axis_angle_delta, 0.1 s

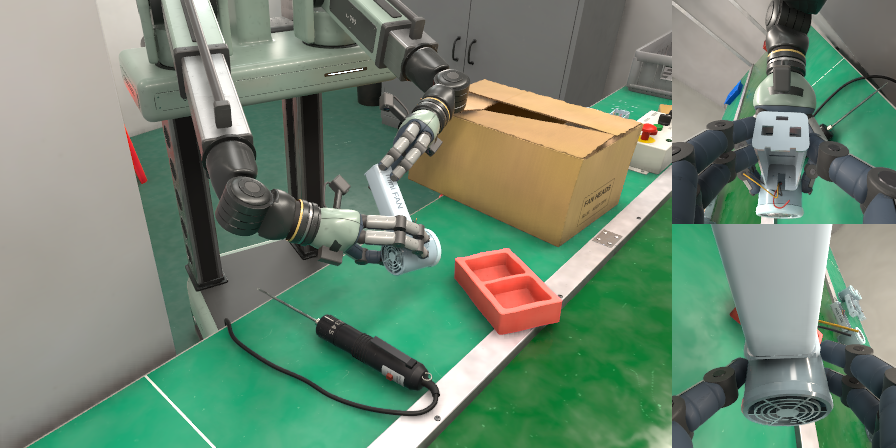R 713 -42 109, 27 87 -41, 65 15 74, 48, tips 0 -33 145, 12 33 146, -12 32 146. L 621 -28 186, 50 -83 -24, -63 -15 -76, 30, tips 0 22 145, 12 -25 146, -12 -25 147. Camera 1266 -422 575, -76 37 -53, 44 90 -1

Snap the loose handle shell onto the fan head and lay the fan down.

right position: 0.0 0.0 0.0; gripper: 3.3; thumb: 0.0 3.4 -1.3; index: 0.0 -2.9 -0.8; middle: 0.0 -2.8 -0.8
left position: 0.0 0.6 -0.1; rotation: 0.01 -1.00 0.07 0.3; gripper: 1.5; thumb: 0.0 -2.4 -0.9; index: 0.0 1.9 -0.6; middle: 0.0 2.0 -0.6
